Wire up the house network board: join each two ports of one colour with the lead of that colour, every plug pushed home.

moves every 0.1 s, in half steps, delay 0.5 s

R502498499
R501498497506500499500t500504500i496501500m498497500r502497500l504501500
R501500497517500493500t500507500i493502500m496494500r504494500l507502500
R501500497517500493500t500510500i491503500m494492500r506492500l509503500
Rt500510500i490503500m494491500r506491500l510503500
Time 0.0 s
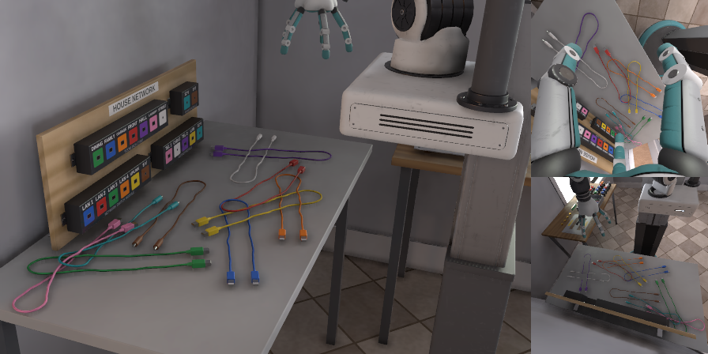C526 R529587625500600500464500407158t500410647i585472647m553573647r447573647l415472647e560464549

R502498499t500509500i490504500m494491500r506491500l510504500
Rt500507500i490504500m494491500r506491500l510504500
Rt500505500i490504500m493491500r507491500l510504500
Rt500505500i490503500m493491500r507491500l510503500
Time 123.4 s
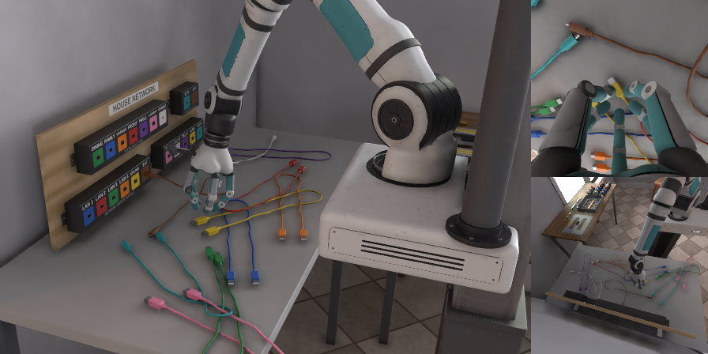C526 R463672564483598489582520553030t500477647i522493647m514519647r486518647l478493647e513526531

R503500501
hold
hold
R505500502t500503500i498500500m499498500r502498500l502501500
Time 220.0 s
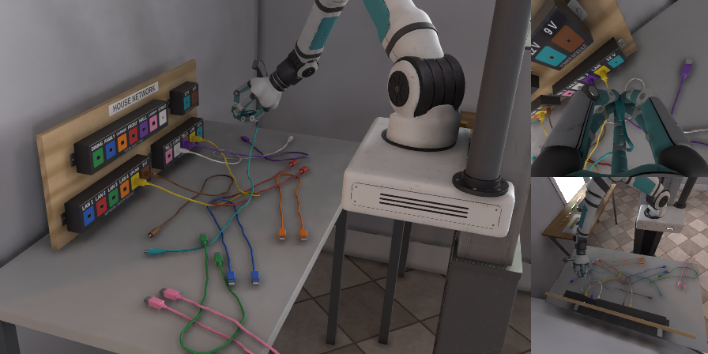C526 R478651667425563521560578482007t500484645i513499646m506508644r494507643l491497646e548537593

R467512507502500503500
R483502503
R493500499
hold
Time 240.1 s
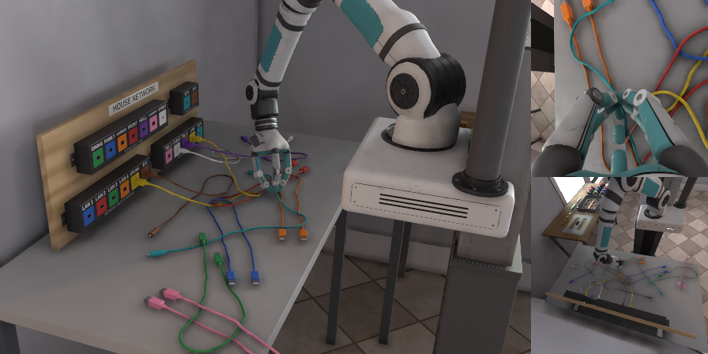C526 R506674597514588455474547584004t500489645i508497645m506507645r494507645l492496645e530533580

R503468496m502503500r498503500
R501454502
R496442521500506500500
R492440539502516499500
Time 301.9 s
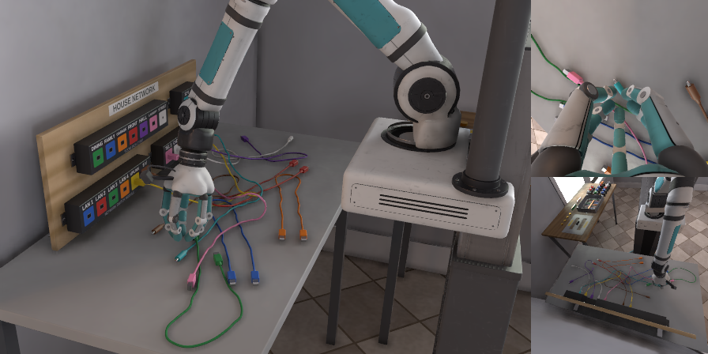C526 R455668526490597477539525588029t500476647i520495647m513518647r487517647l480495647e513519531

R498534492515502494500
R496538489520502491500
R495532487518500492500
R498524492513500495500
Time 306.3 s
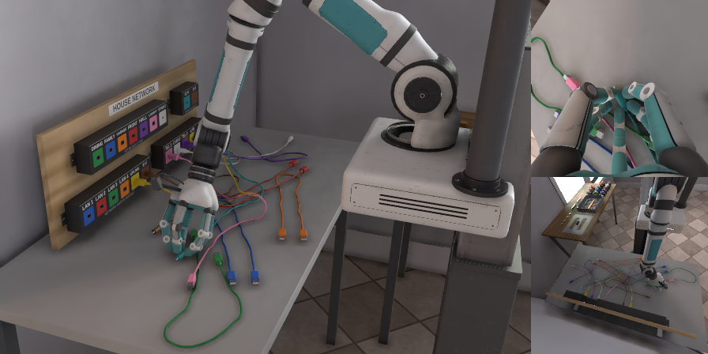C526 R455677525478584451535554576024t500480647i519494647m512516647r488516646l481494647e507530543

R500502496529500486500
R500504496525502488500
R499504498523502492500
R502502499513500495500
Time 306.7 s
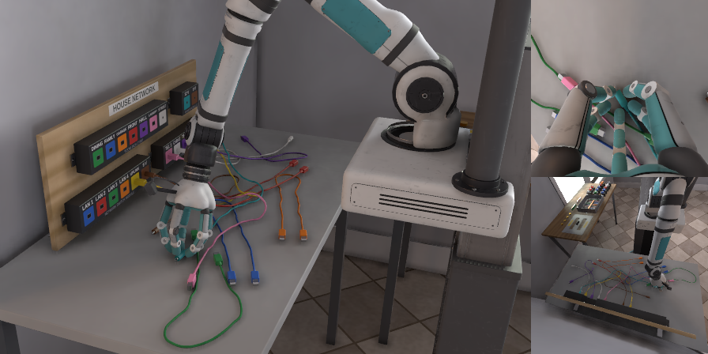C526 R455677524486593467538536585029t500478647i522493647m514518647r486519646l478493647e507526534

hold
hold
hold
hold
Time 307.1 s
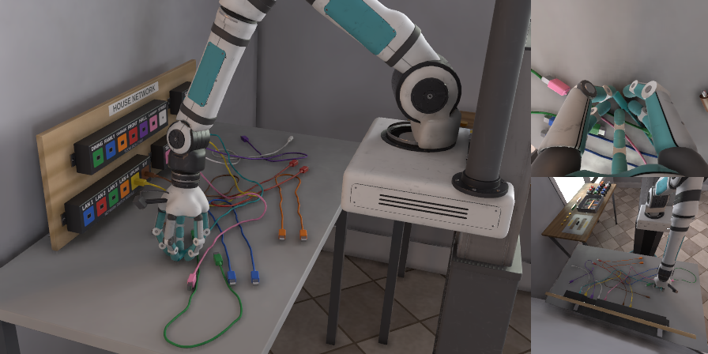C526 R454678523494599487541514590030t500477647i522493647m513518646r486519646l478493647e506526526

Rt500504500i497501500m498497500r502498500l504501499
R503500501498500501500t500505500i495501500m497496500r503496500l506502499
R502500499t500505500m497496500
R503500498t500501500i495502500m500499500r501498500l505501500
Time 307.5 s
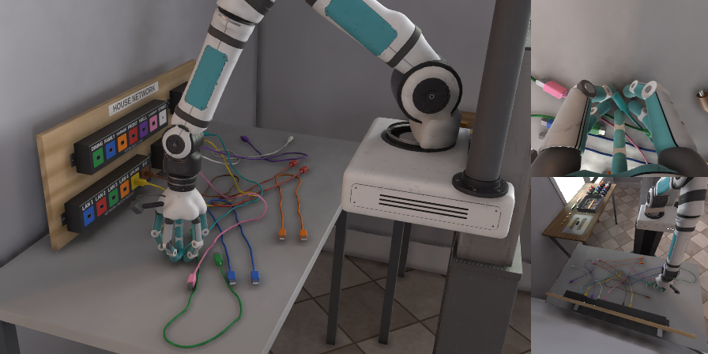C526 R454678523496600491541510591030t500477647i522493647m513519647r486519646l478493647e506526526

Ri495502500m500500499r500500499l504501500
Rt500500499i495502500r500500499l504501500
Ri495502500l505502500
Ri495502500
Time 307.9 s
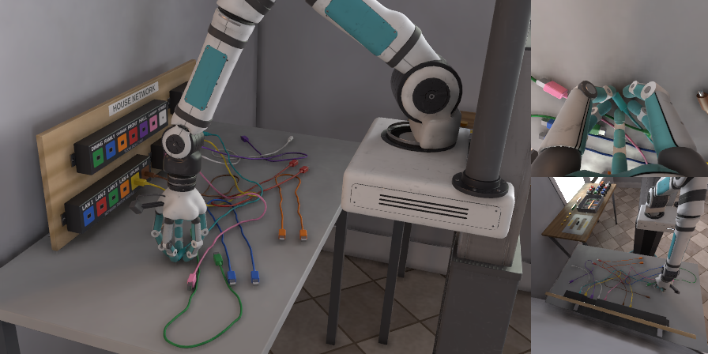C526 R453678523495599491541511591026t500479647i519494647m512517647r487517647l482494646e506526526

Ri494502500l505502500
Rt500502499i496501497m497497498r503497498l503501498
Rt500506498i492502494m495493496r505493496l508502495
hold
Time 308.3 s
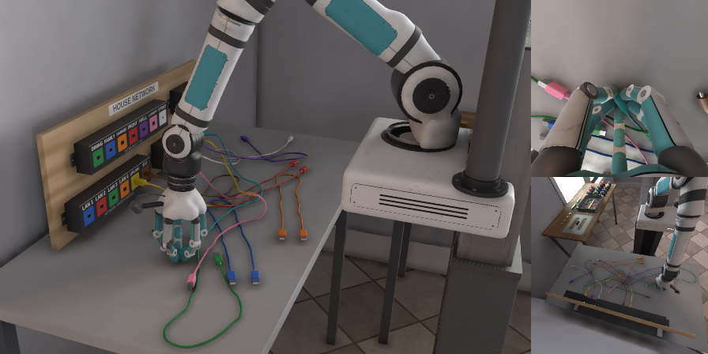C526 R454678522495599491541511591027t500479647i514495647m513517647r487518647l486495647e506526526

Rm495494497
Ri492501496m495497498r505497498
Rm495498498
Rt500503498i493500496m495499498l507500496
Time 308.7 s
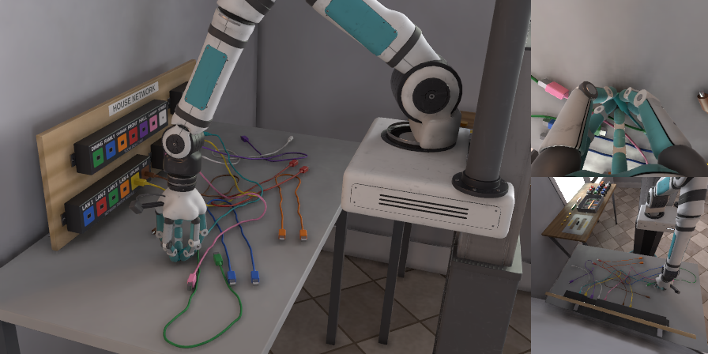C526 R454678522495599490541511591026t500480646i512497648m513517646r487518647l488496647e506526526

R504500503490500503500t500501499i497500498m498499499r502499499l503500498
R505498504480500509500t500499500i500500499m501500500r500500499l499500500
R505496509475500512500i501500500r500501500
R505494509471500514500
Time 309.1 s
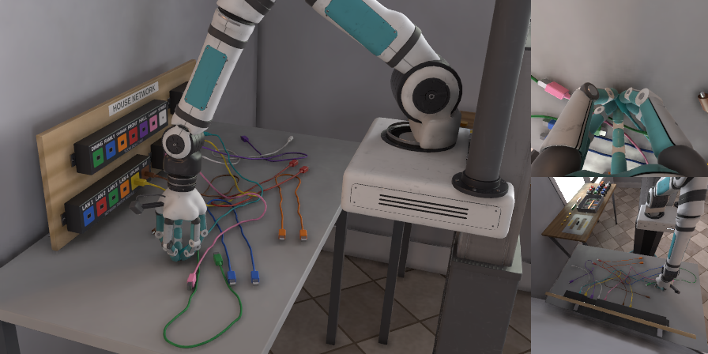C526 R454678522495599490541511591021t500482646i512498646m512513645r487514645l488498646e506526526

R505496509467500514500m499500500
R506496510465500515500i499500500
R506496510464500518500r501500500
R504496507474500515500
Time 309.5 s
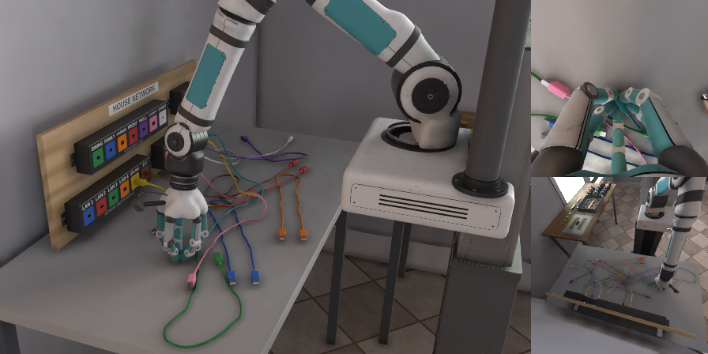C526 R454678522491598481540521589022t500482646i512497646m513514645r486515645l487497646e506526530

R502498503488500507500t500501500
Rr501499499
Rm498500499
Rt500501500
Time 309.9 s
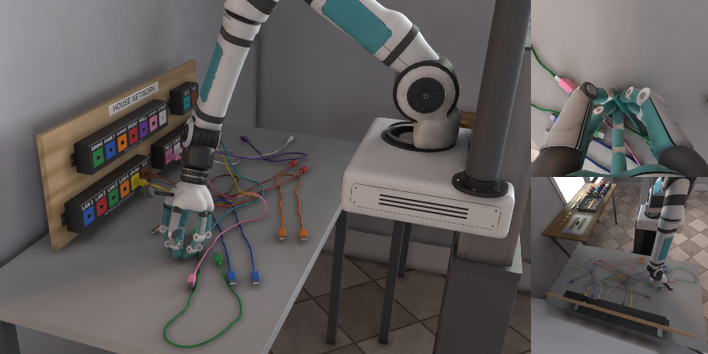C526 R454677524482589458537546581023t500481646i513498646m514514646r486515646l487498647e506529541

hold
hold
R501498497513500495500t500498500i502499500m500502500r500502500l499499500
R502498495524500489500t500496500i504499500m501504500r499504500l497499500
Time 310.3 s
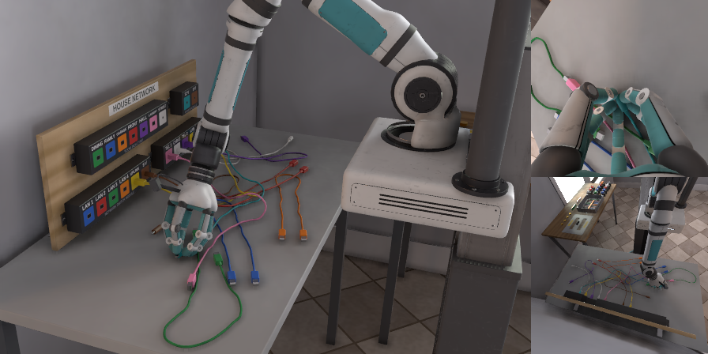C526 R454677524478584450535555576022t500482646i512498646m513514646r486515645l487498647e506530543

R501498493524500489500m502504500r499504500
R501498497518500492500i503499500m502503499
R500496504m501501500r499501500l498499500
R502496508503500498500t500499501i505498501m500501501r500501501l496498500
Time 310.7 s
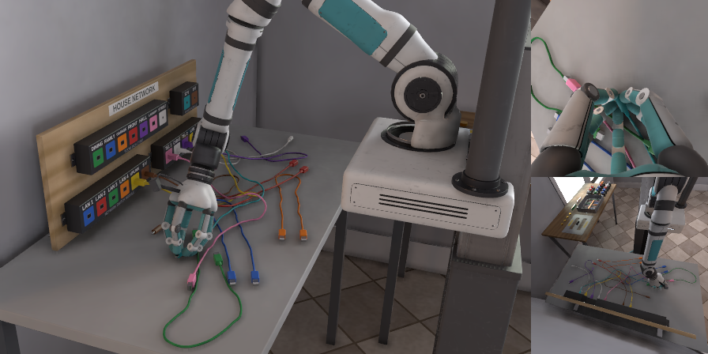C526 R454677524478585451535553577022t500483646i512498646m513514645r486515645l487498646e506529542

Ri506497501l494497500
R504498503t500499500m499500501
Rt500499500i503498500m499500501r501500501
Rr502499501
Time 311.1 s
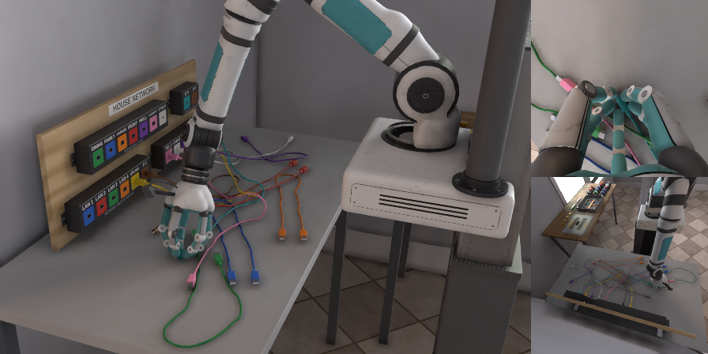C526 R454677523484592465538538584029t500479646i516497646m515518645r485518645l484497646e507527536

Rl499499500
hold
Rr501500500
hold
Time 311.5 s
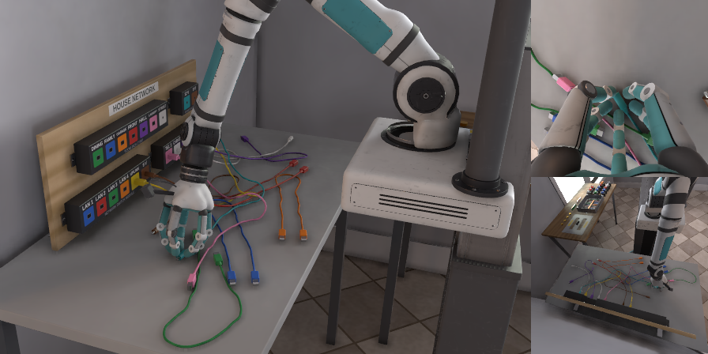C526 R454677524485593466538537585031t500478646i521494647m514518646r485519646l479494646e507527536

hold
R504498500506502499500
R505500497515504494500
R504500495522504490500
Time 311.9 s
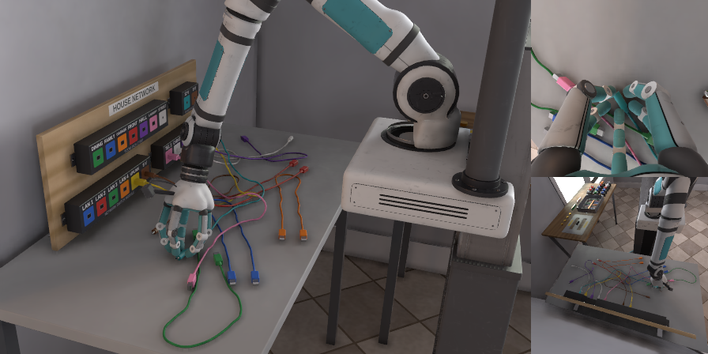C526 R455677524485593466538537585030t500477646i522493647m514518647r486518647l478493646e507527536

R500502496525502488500
R498504497524500489500
R499504498520500491500
R500502500r499501500
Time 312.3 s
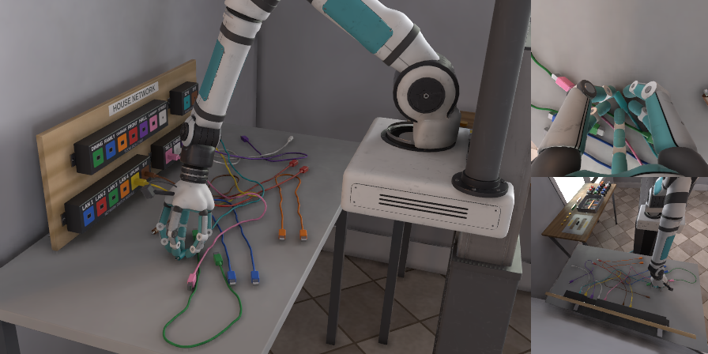C526 R455677524487595471540532586029t500477646i522493647m514518647r487518647l478493646e507526534

R502502499503500498500
R504502503
hold
Rt500499501
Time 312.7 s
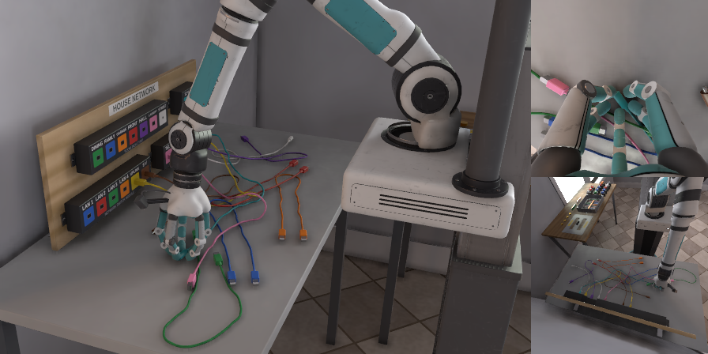C526 R455678524494599488543514589029t500477646i522493647m513518646r487518647l478493646e506526527

hold
hold
Rm500501500
Rt500501500
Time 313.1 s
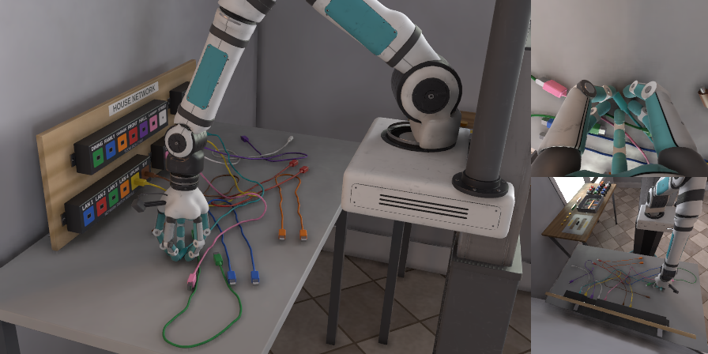C526 R454678524495599490542512590029t500477646i522493647m513518646r486518646l478493646e506526527

Rt500504500i496501500m498497500r502498500l503501500
R504500503t500505500i495501500m497496500r503497500l504501500
Rt500506500l504501500
Rt500500499i495501500m500500499r503496500l505501500
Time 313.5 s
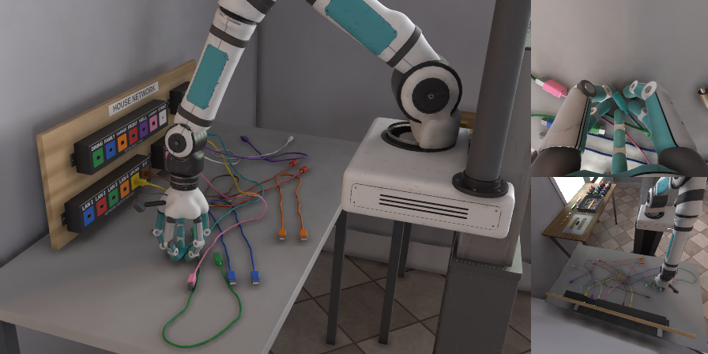C526 R454678524495599490542512590030t500477647i522493647m513518646r486518646l478493646e506526527

Ri495502500m500500499r500500499l505501500
Ri495502500l505502500
Ri495502500r499501500l505502500
Rl505502500
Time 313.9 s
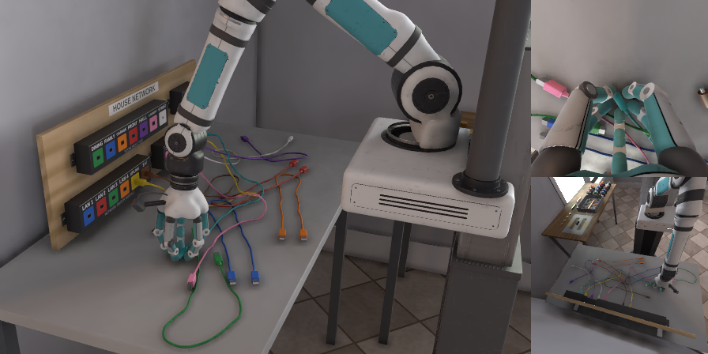C526 R454678524495599489542512590026t500479648i518494647m512517647r488517647l481494647e506526527

Ri499500499l505502500
hold
Rt500503499i493502497m497496498r503496498l505502497
Rt500506498i489503495m495493497r505493496l508502495
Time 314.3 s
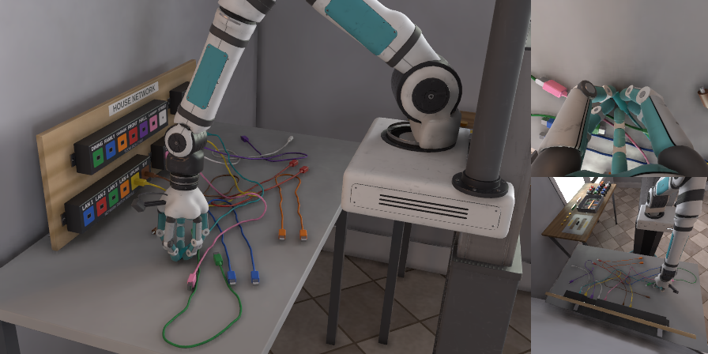C526 R454678524495599489542512590027t500477647i514496647m513518647r488517646l486495647e506526527

Rm495493496l508502494
hold
Rm496495497
hold
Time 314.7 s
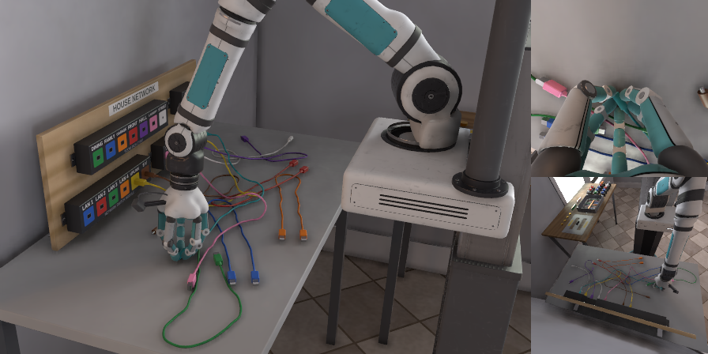C526 R454678524495599489542512590027t500478646i514496647m513517647r488517647l488497648e506526527

hold
R505500502489502504500t500503498i493502496m497497498r504497498l505502497
R504498503478502510500t500501499i498500499m499499499r501499499l501500499
R504496507473500513500t500499500i501500500m501500500r500501500l499500500
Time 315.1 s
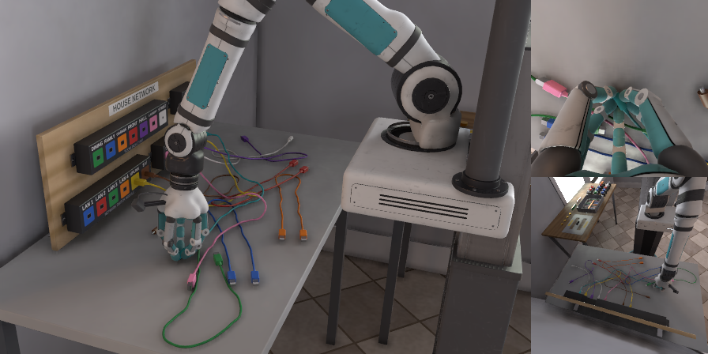C526 R454678524495599489542512590024t500479647i512496647m512516646r488515646l489496646e506526527

R504496507469500515500m501501500r500501500
R504498507466500517500t500499500i501500500r500501500l499500500
R504498507464500518500
R504498507466500517500
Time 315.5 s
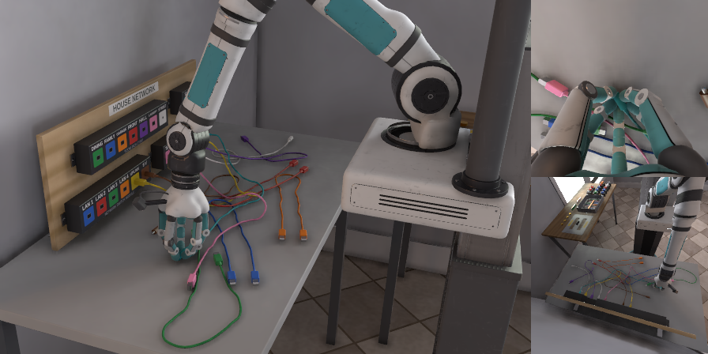C526 R454678523491598482543520588025t500479646i512496647m512516646r488515646l488497646e507526530

R502498503479500512500
Rt500501500
R502498499m500501501r500501500
Rt500502500
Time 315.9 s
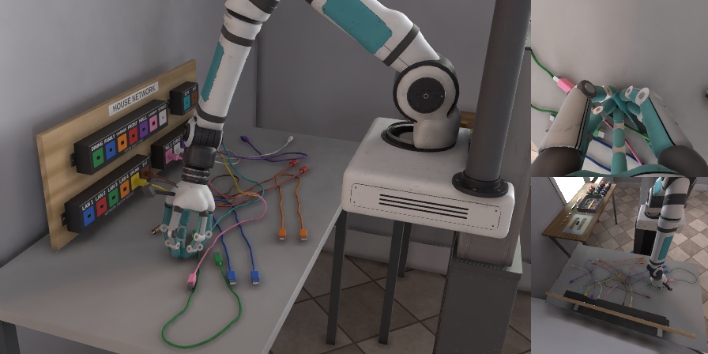C526 R455677524481589459539545580027t500477646i514496648m513517646r487516646l487496647e507528540

R503498501498500501500i496501499r501500500l502500500
R504500503495500503500t500504500i493501499m497497500r503498500l505501500
R506502506491500505500t500504500m497497500
R504502507493500504500t500504500i498500499m497497500r500501500l505501499
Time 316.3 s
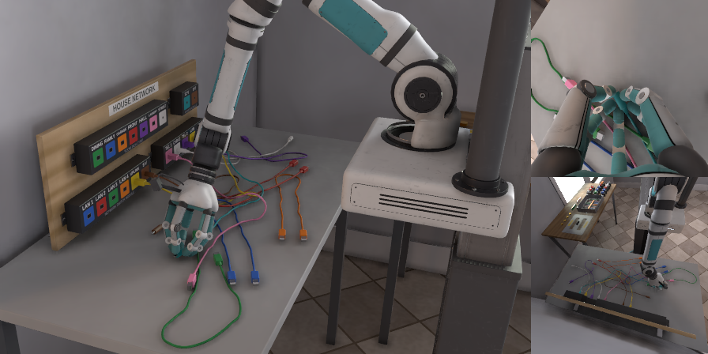C526 R455677524476584451537554576027t500478646i514496647m513517646r487516646l487496646e506530543

R504502507t500504500m500502500l500500499
Rt500504500i500501499
Rt500504500
R503502501t500505500
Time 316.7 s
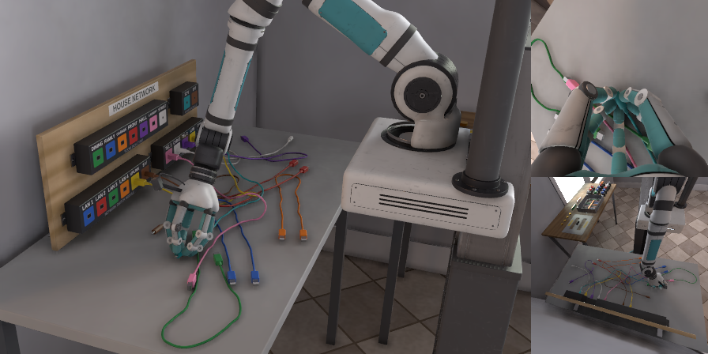C526 R455677525475582448536558574022t500481646i511496648m512515646r488515646l489496648e506531545

R503500501t500505500
R503492501502500499500t500505500
R503484501503500498500t500506499
R502474499505498497500t500506499
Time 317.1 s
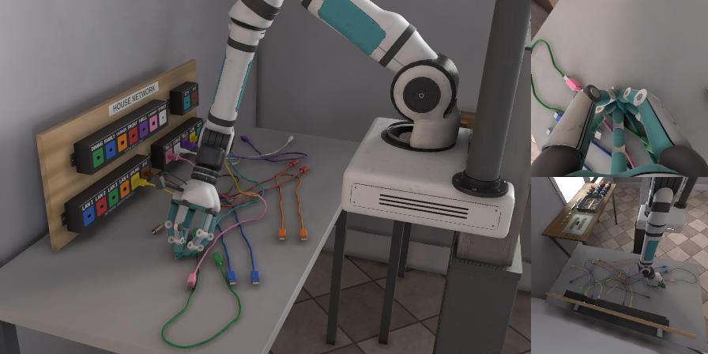C526 R455677525474581447535559573018t500486646i511497647m512514646r487514645l489496647e506531546

R502468499507500496500t500507499
R502472499505500497500t500507499
R502480499503500498500t500508499
R501490502t500509497i492500496m497495498r503496498l507500497
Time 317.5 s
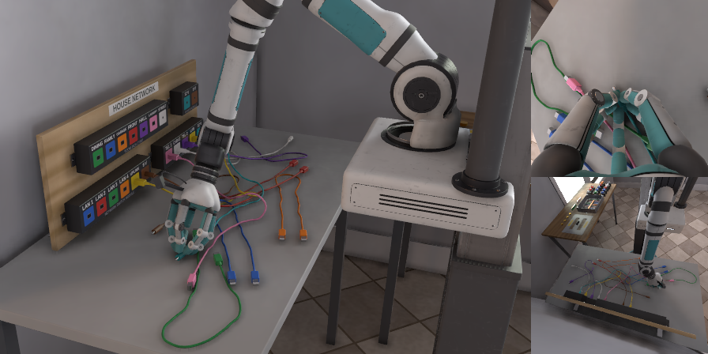C526 R455676525475582448536557574018t500490648i511498647m512516646r487516646l488497647e507530545

R501494502t500508495i490500495m496494497r504495497l509501496
Rt500502498i495498500m499498501r501499501l504499500
Ri494498502m499498501r501499502l505499500
Rt500494499i500496500m497495501r504495502l500497500
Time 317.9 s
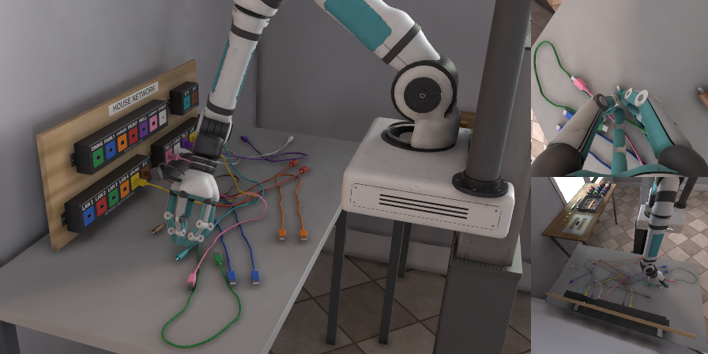C526 R455671525477584452537554576016t500493649i512499647m512517646r487517646l488498647e510525542

R503492501t500492498i504496498m498497500r502497500l497497499
R503488501t500488499i508496498m501501500r499501500l494496499
Rt500489499i510496499m504506500r496506500l491497500
Rt500491500i509497500m505507500r495507500l491497500
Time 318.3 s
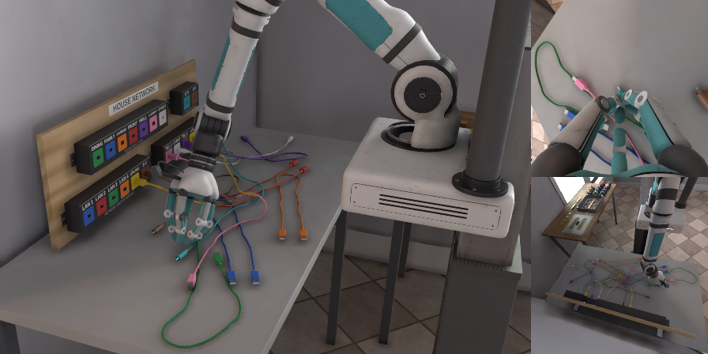C526 R455670525477585452537553576012t500493648i511500648m510514647r489515646l489499647e511525542

hold
hold
hold
hold
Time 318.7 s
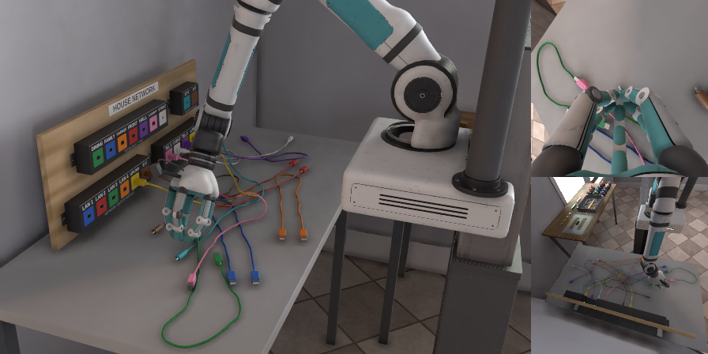C526 R455669525477585452537553576018t500482647i516495647m510513647r490514647l484495646e511524542

hold
R508496510498500501500
R510494517497502502500
R512494521495504503500
R513496520495502503500
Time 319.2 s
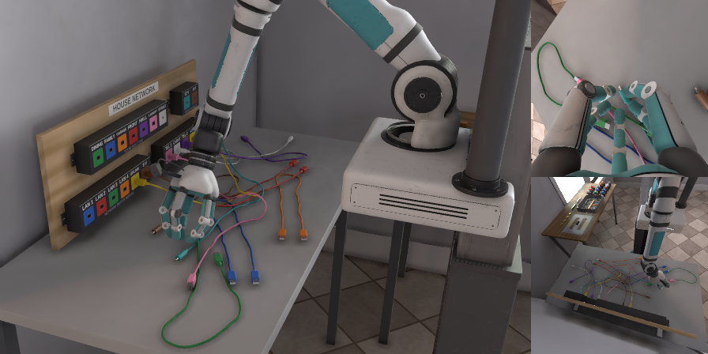C526 R455669525477585452537553576030t500477647i522493647m513519647r487519647l478493646e511524542

R510498515497502502500
R508498510
R505498504498500501500
hold
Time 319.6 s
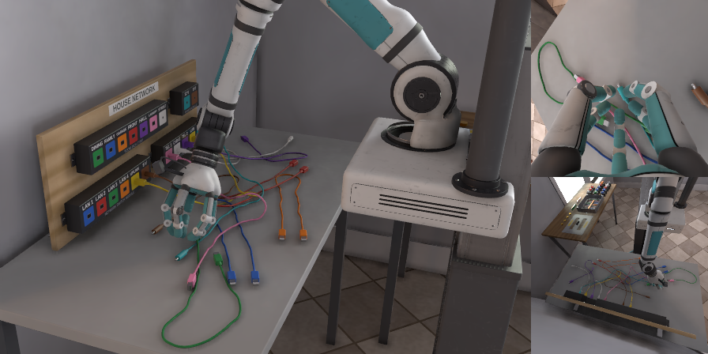C526 R456668528475583450537555574030t500477647i522493647m513519647r487519647l478493647e512523544

hold
hold
hold
R498514492
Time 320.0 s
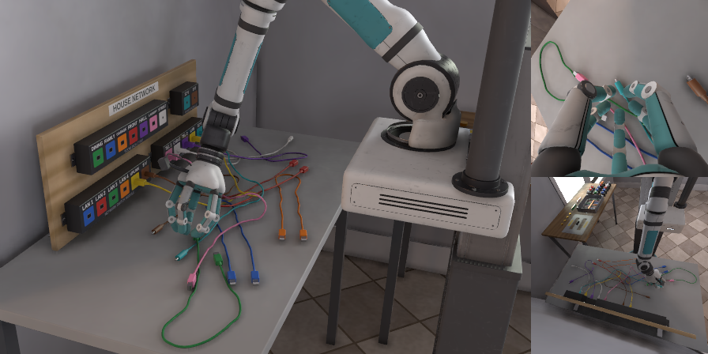C526 R458668530474582449537557573030t500477647i522493647m513519647r487519647l478493647e513524547

R494530485
R493536483
R496530489
R499520494
R502510499
R502502499
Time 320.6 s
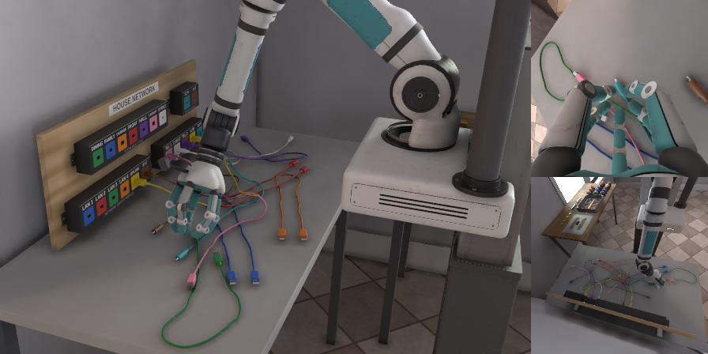C526 R457670529474582449537557573030t500477647i522493647m513519647r487519647l478493647e511526546

hold
R503500501
hold
Rt500503500i498500500m499499500r501500501l502500500
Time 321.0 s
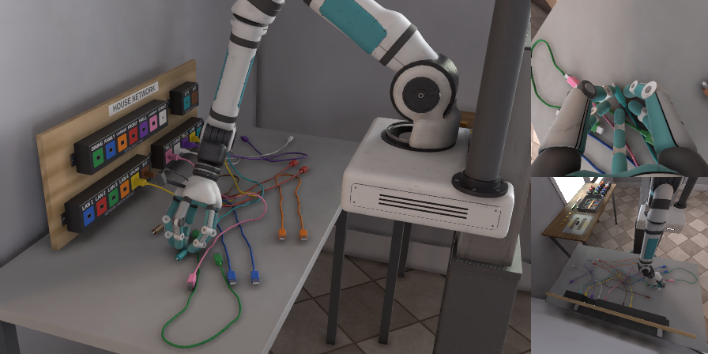C526 R456676527474582449537557573030t500477647i522493647m513519647r487519646l478493647e507530546

R502502503t500506500i495501500m497496500r502497501l505501500
R503504505
R503504505t500506500i495502500m497496500r504496500l505502500
R503504505i495502500m497497500r504497500l505502500
R500502500t500505497i494502497m496496497r505496497l506502497
R495498491500502500500t500512493i483505490m490487491r511488490l516505490
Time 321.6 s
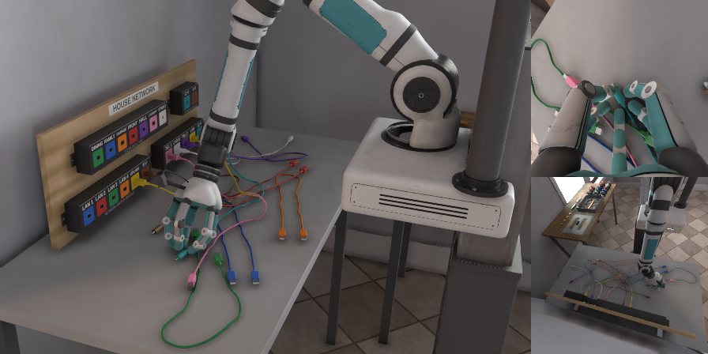C526 R456677527474582449537557573028t500478647i521493647m513518647r487518646l478493647e507530546

R485494481500506500500t500499500i499500500m499500501r502501501l501500500
R477488471501508502500t500497502
R470490462501510502500t500501500i497501499m497498498r504498499l502501499
R468496458500512500500t500499501i502499501m499500500r501501500l499500501
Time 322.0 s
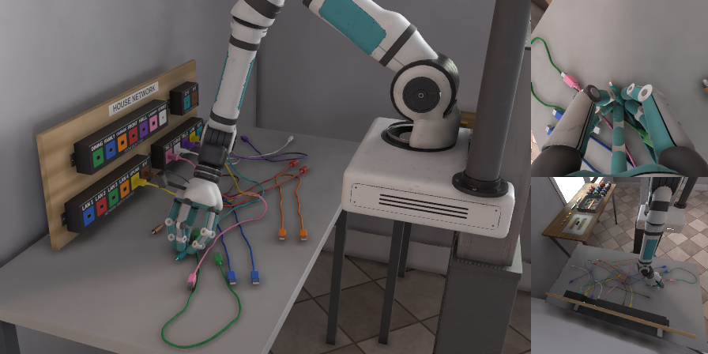C526 R456677528474582449537557573015t500485647i516495647m510512646r489511646l484495647e507531547

R465504458498512501500
R469508460498512501500r500502501
R483506477500508500500r501502501
R496500493
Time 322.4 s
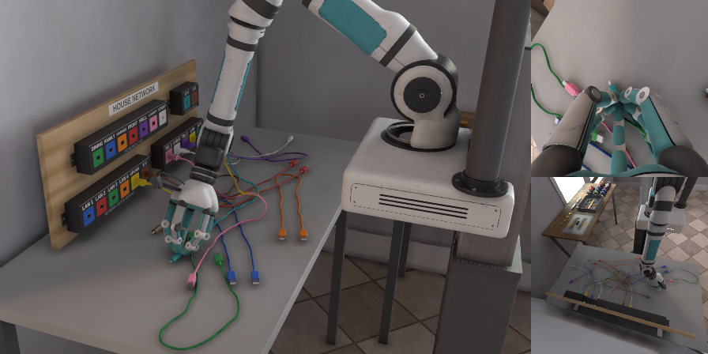C526 R452676523472582450540557572013t500486646i513496646m509512647r491511647l487495646e506530542

hold
Rm499501500
Rt500498500i501500500m500503500r500504500l498500500
R499496498t500494500i505499500m502506500r498507500l495499500
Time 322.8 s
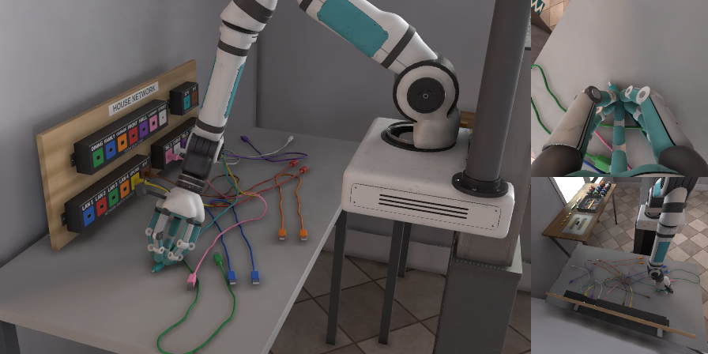C526 R445678514468582453547557568012t500486646i514495646m509511646r491511646l486495646e503532536

R498494497t500491500i508498500m505510500r495511500l492497500
R498490497t500493500m505510500r494511500
R499488498m505509500r494510500
R502480499m503503501r497504501
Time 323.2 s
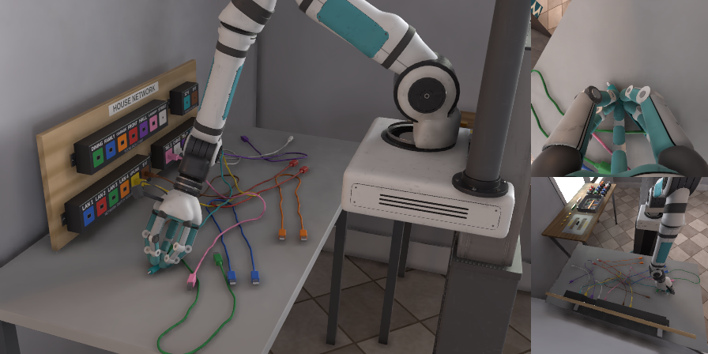C526 R444678514468582453547557567013t500486647i514495646m509511646r491511647l486495646e503532536

R503472501m501498501r500498501
R503462501m499497500
R503458501m499497500r502496500
R503466501
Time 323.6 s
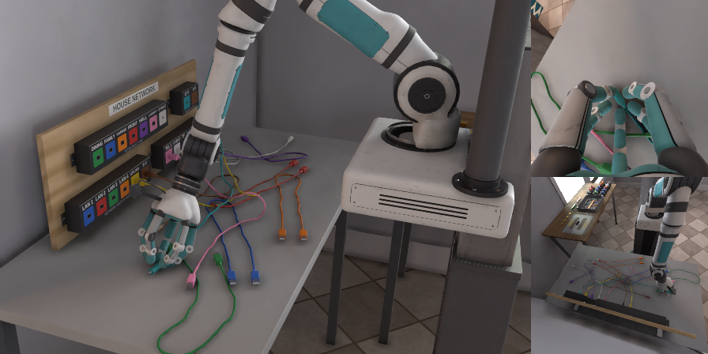C526 R444676513468582453547557567033t500477646i521493646m513521646r486522646l479493646e504531535

R503478501
Rr500499500
hold
hold
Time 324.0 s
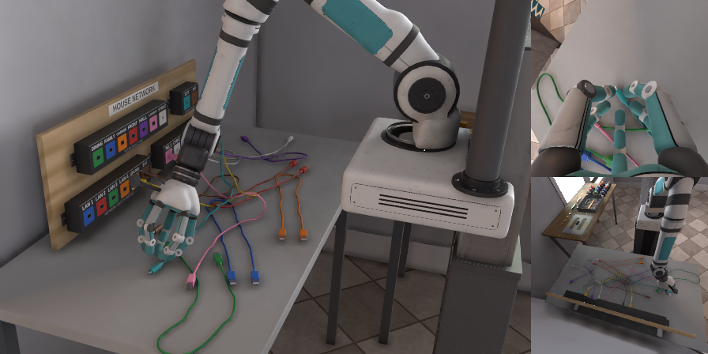C526 R444669513467582453547557567032t500477647i522493646m514520647r486520647l478493646e508525534

hold
R502520499500488500500
R501542497500480500500
R498546497498484501500
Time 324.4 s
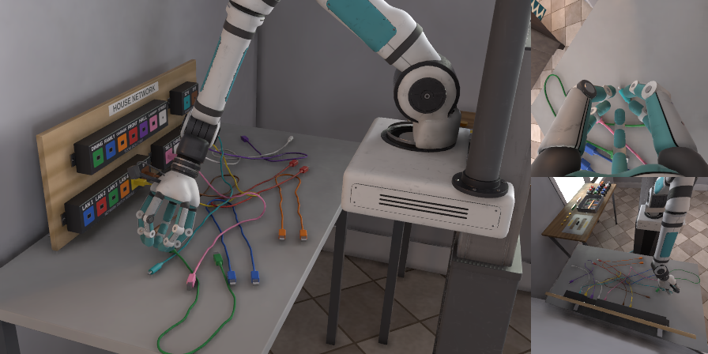C526 R444666513468582453547557567030t500477647i522493646m514519647r487519647l478493646e509524534

R498532497
R501518497
R502510499
hold
R503500501
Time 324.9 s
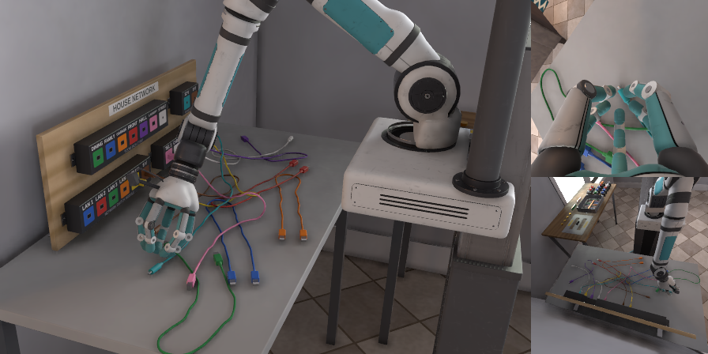C526 R443672512472582450541557571030t500477647i522493646m514519647r486519647l478493646e504530535

hold
Rr500501500
Rt500502500i499500500m499499500r501499500l501501500
R503500501t500505500i495501500m497497500r503496500l504502500
